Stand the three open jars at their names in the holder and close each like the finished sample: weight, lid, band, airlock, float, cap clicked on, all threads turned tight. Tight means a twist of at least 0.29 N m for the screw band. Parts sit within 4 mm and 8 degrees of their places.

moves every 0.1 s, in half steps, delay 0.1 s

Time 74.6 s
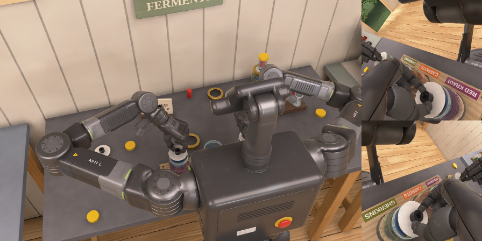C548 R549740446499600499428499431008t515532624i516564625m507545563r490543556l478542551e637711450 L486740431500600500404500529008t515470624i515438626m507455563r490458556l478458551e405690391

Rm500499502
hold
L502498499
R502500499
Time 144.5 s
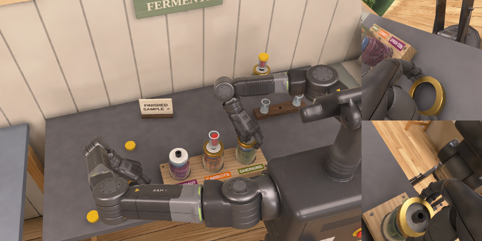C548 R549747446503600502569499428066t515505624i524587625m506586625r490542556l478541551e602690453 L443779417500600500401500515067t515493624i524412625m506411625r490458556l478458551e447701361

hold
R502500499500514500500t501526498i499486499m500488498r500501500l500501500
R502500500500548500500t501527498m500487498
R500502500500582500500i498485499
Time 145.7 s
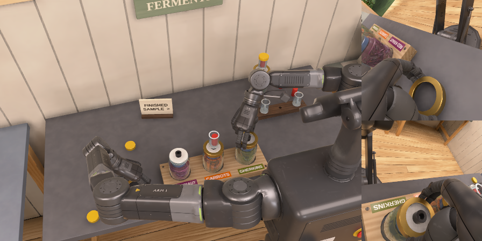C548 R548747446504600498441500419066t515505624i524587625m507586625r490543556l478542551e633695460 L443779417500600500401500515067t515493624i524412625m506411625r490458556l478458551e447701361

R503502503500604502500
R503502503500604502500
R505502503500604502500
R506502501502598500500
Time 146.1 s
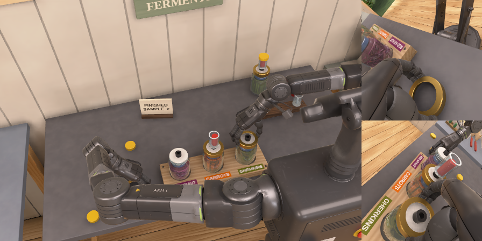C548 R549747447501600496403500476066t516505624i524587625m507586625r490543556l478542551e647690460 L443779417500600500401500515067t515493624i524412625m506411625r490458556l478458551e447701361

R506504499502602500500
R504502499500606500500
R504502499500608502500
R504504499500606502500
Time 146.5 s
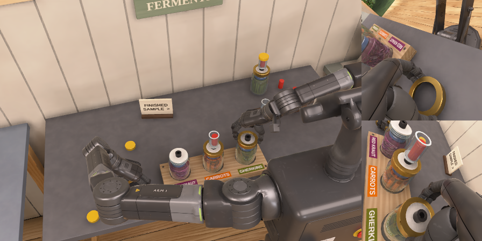C548 R549748447499600496409501542066t515505624i523587625m506586625r490543556l478542551e648683459 L443779417500600500401500515067t515493624i524412625m506411625r490458556l478458551e447701361

R504504499502604500500
R504502499502606499500
R504502499502606499500
R504504499500606498500
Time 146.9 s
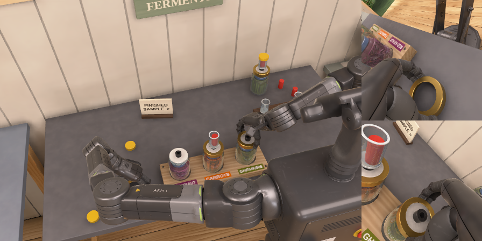C548 R549748447496600498457500590066t515505624i523587625m506586625r490543556l478542551e636688460 L443779417500600500401500515067t515493624i524412625m506411625r490458556l478458551e447701361

R503504497500604498500
R503502497500604498500
R503502497500598498500
R503502497500566498500
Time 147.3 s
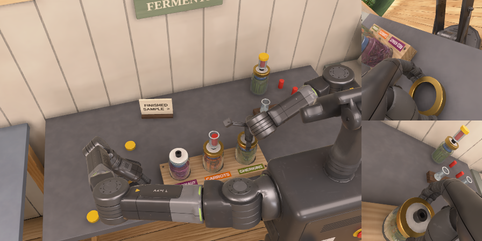C548 R550748446495600501525500597066t515505624i523586625m506586625r490543556l478542551e617694458 L443779417500600500401500515067t515493624i524412625m506411625r490458556l478458551e447701361

hold
hold
hold
hold
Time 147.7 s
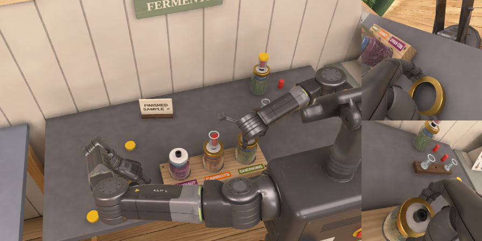C548 R550748446496600502544500590066t515505624i523586625m506586625r490543556l478542551e611694456 L443779417500600500401500515067t515493624i524412625m506411625r490458556l478458551e447701361

R502498499500500500500
Lt502477498i498512500r500499499
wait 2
Rt501517500i499492500m500493500
Rt500503500i500499500m500499500
Rt500499500i500501500m500501500
Rt500499500i500501500m500501500
Rt500498500i500502500m500502500
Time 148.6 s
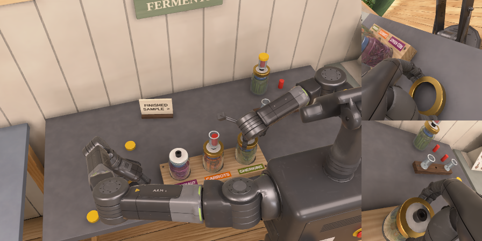C548 R550748446496600502544500590070t515503624i524588625m506587626r490543556l478542551e611694456 L443779417500600500401500515067t515493625i523411625m506412625r490457556l478458551e447701361

Rt500498500i500502500m500502500
Rt500495500i500506500m500507500r500499502l500499502
Rt500497500i500505500r500497504l500499503
Rr500498506l501498505
Rr500499504l501499503
R502498500500484500500l500500502e504484501
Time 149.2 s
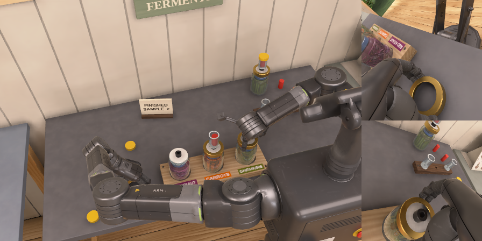C548 R550748446496600502544500590081t515499624i524594625m506594626r490540560l478541554e611694456 L443779417500600500401500515067t515493625i523411625m506412625r490457556l478458551e447701361

R502500500500444500500r500500502l500500502e533464510
R502498500500406500500r500500502
R502498500500386500500r500500502 Lt500478498m501511499
R502496500500384500500r500500502l500500501e599472514
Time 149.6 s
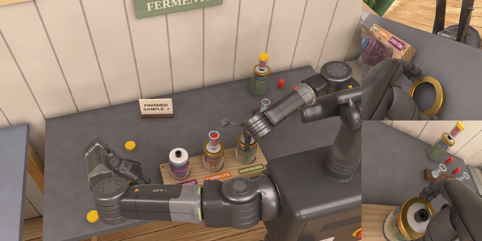C548 R549748446496600501523500597081t515499624i524594625m506595626r490540563l478540557e617689458 L443779417500600500401500515067t515493625i523411625m506412625r490457556l478458551e447701361

R500496500500382502500r500500502
R500496498500384502500l500500501e605482501
R500496498498386501500
R500496498498390501500
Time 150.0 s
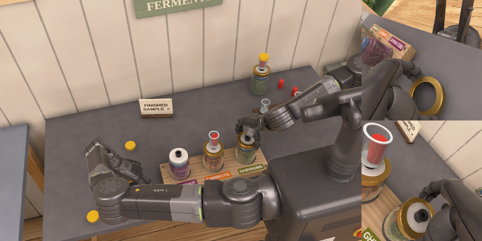C548 R549748446498600497440501580081t515499624i524594625m506595626r490540566l478540558e637685460 L443779417500600500401500515067t515493624i524411625m507411625r490457556l478458551e447701361

R502498500500402502500l501499501
R502498500500414502500
R502498500500422502500
R500496502497424503500
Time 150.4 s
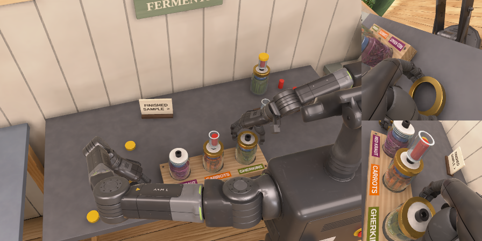C548 R549748446501600496403502526081t515499624i524594625m506595626r490540566l479539559e648682459 L443779417500600500401500515067t515493624i524411625m507411625r490457556l478458551e447701361

R500496500498426501500e489518503
R500498500500422502500
R500498498500412500500
R502498499500402500500e445552507
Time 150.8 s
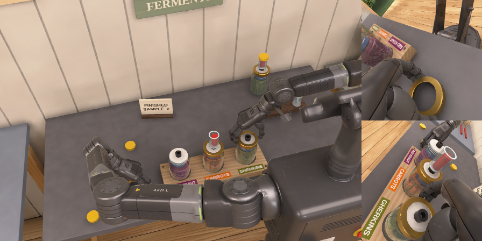C548 R549748446502600496403501476081t515499624i524594625m506595626r490540566l479539560e647685460 L443779417500600500401500515067t515493624i524411625m507411625r490457556l478458551e447701361

R500498498500394500500
R501498496500390502500
R501498496498384500500e394520495
R503498497498384500500
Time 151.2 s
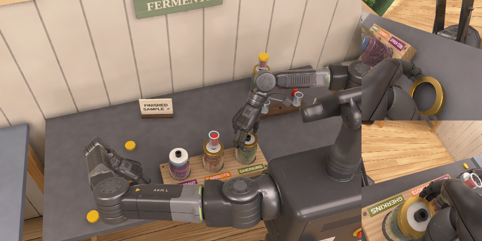C548 R549748447504600498440501420081t515499624i524594625m506595626r490540566l479539560e635694460 L443779417500600500401500515067t515493624i524411625m507411625r490457556l478458551e447701361

R502498499500382500500e385494482
R503500497500382500500t500503500i500498500m500499499
R502498499502382499500t500506500i500495500m500496499e396484470
R502498499502384499500t500506500i500494500m500495500
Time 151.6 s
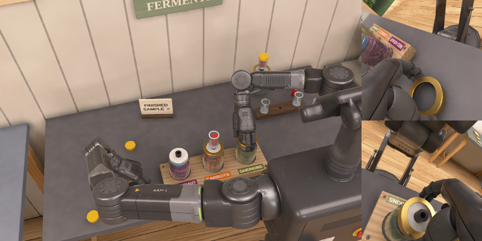C548 R549748446504600500514499401080t515499624i524594625m506594625r490540566l479539560e615695457 L443779417500600500401500515067t515493624i524411625m507411625r490457556l478458551e447701361

R504498499502418499500t500506500i500494500m500495500
R504500499502460499500t500506500i500499500m500495500
Rt500501500m500495500 Lt502478498
Rt500505500i500497500m500498500
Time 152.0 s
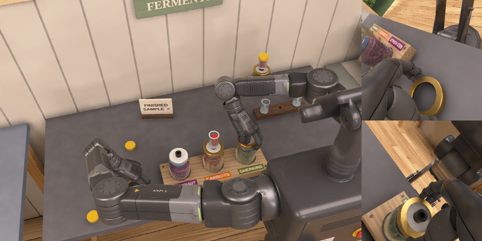C548 R549748446504600502564499424070t515504624i524589625m506589625r490540566l479539560e603693453 L443779417500600500401500515067t515493624i524411625m507411625r490457556l478458551e447701361

Rt501523499i499488500m500490499r500500498l500500498
R502500500502514500500t502539494i499480499m500482497r500500497
R502506500502550500500t503547490i498476498m500478496l501500497
R502512500501584502500r500500497
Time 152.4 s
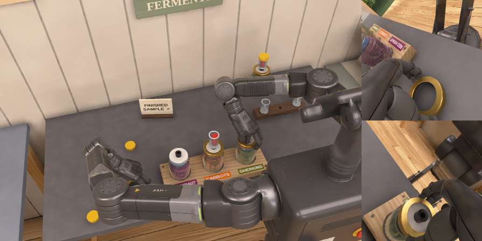C548 R549748446504600503563500422067t515506624i524588625m506588625r490540564l479539558e603693453 L443779417500600500401500515067t515493624i524411625m507411625r490457556l478458551e447701361

R504514501500600502500t504546489i498475497m499476495r500500497l501501498
R504514501500604502500l500500498
R502514500500606500500r500500497l500500498
R502514500500606500500
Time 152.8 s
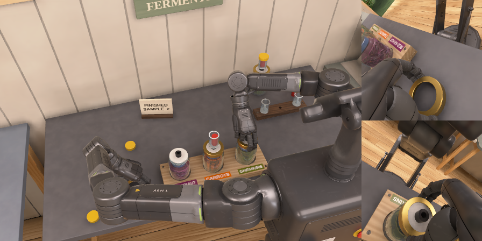C548 R549748446504600501508500400065t515507624i525587625m506588625r490540561l479540555e616698458 L443779417500600500401500515067t515493624i524411625m507411625r490457556l478458551e447701361

R502514500500606502500r500501497l500501498
R504514501501606502500
R503514503501604502500
R503516503500604500500r500501498l500501498
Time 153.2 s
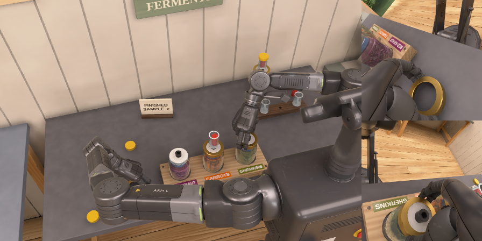C548 R549748446504600498442501419065t515507625i525587625m506587625r490541558l479540553e635700460 L443779417500600500401500515067t515493624i524411625m507411625r490457556l478458551e447701361

R503516503500606500500
R504516501500604500500
R504516501500604502500t503547488m499478496r499501499
R504516501500604502500
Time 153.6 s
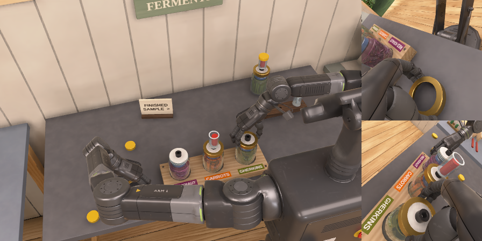C548 R549749446501600497403500475065t516507625i525587625m506587624r490541556l478541551e649696459 L443778417500600500401500515067t515493624i524411625m507411625r490457556l478458551e447701361

R504516501500604500500
R504516501500606500500
R504516501500606500500
R504516501500606500500
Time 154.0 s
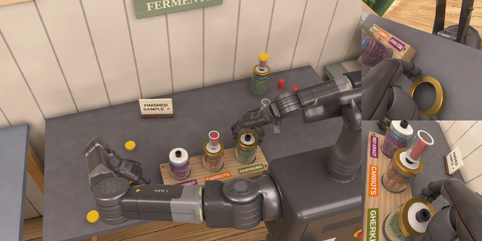C548 R549749446498600497409500542065t516507624i524587625m506587625r490542556l478541551e649694459 L443779417500600500401500515067t515493624i524411625m507411625r490457556l478458551e447701361

R502516500500606500500
R504516501500606498500
R504516501500594498500
R504516501500572498500
